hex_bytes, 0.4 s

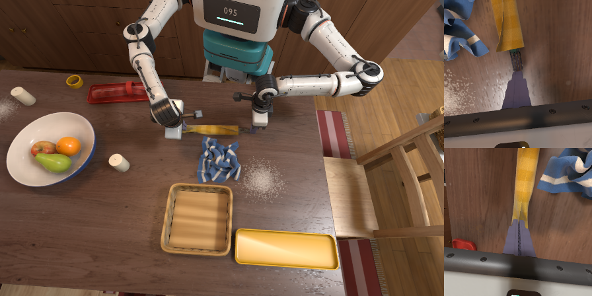R -144 715 429, 2 93 37, -5 37 -93, 2. L 142 739 430, 0 100 0, 6 0 100, 0. Base. Camera 754, 2 90 43, 100 -2 0

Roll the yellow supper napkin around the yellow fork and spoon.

800800800800800800F9D8A1804804800800800FF5800800800
